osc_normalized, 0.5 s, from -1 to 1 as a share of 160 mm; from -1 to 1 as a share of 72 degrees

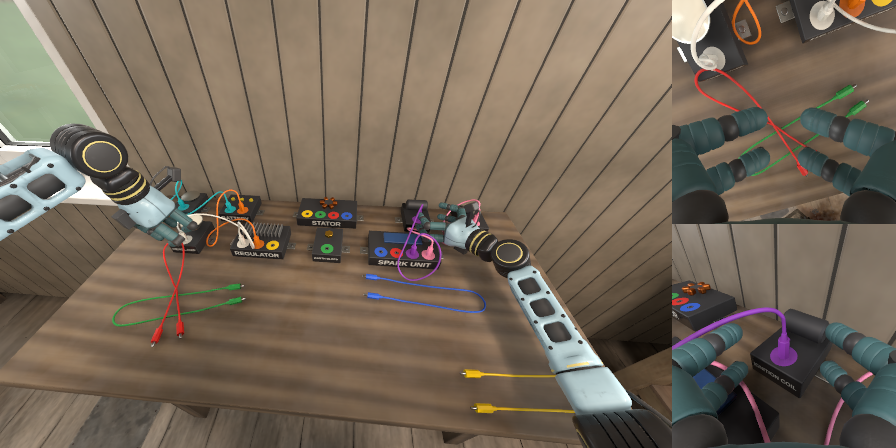R 683 -206 73, 81 56 -19, 57 -82 2, 64, tips 19 -40 124, 19 40 124, -19 40 124, -19 -40 124. L 486 378 139, 17 -7 -98, -34 -94 0, 22, tips 19 19 109, 19 -19 109, -19 -19 109, -19 19 109. Base. Camera 136 8 527, 73 6 -68, 8 -100 0

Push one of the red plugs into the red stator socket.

[-0.195, -0.133, 0.320, -0.041, 0.058, 0.006, 0.49, 0.000, 0.125, -0.090, 0.000, -0.117, -0.093, 0.000, -0.119, -0.092, 0.000, 0.121, -0.093, -0.409, 0.053, -0.195, 0.009, 0.063, 0.178, 0.60, 0.000, 0.000, 0.000, 0.000, 0.000, 0.000, 0.000, 0.000, 0.000, 0.000, 0.000, 0.000, 0.000, 0.000, 0.000]
